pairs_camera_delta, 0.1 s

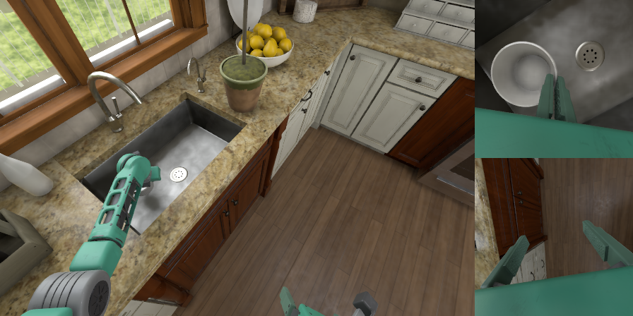R 150 309 457, 3 20 98, 90 43 -11, 104. L -366 92 945, -15 25 96, 98 -10 18, 6. Base. Camera 1637, 0 -58 -82

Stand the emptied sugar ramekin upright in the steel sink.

R: position x=+0 y=-1 z=+0 | L: position x=+0 y=+23 z=+33 rotation rx=+0.4 ry=-0.5 rz=+0.0 grip=-6 | base forward=+0 left=+0 turn_left=+0.0
